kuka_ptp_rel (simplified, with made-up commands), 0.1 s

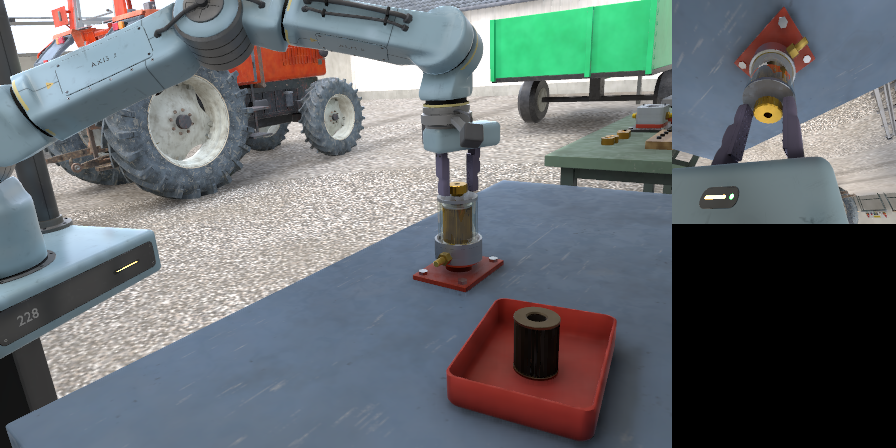R joints 144 -65 144 49 7 89 -152, 692 276 139, -1 -1 -100, -72 -70 1, 37. Torso joints 584. Base. Camera 850 -453 324, -41 86 -30, 91 40 -9

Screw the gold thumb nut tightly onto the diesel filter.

PTP_REL {A1 -0.02, A2 -0.07, A3 -0.04, A4 -0.04, A5 0.11, A6 -0.04, A7 0.23}
GRIP(0.2)
